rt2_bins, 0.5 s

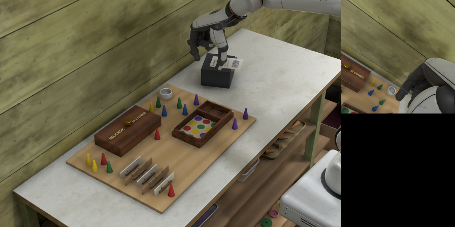R 553 69 281, 2 -1 -100, 100 0 2, 41, tips 22 21 177, 22 106 178, 9 62 105, -14 57 94, -30 55 85. Camera -393 1241 1182, 55 -59 -59, -74 -68 -2

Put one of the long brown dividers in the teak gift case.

0 121 216 100 128 124 129 232 128 141 128 128 114 128 128 128 128 128 128 128 128 128 128
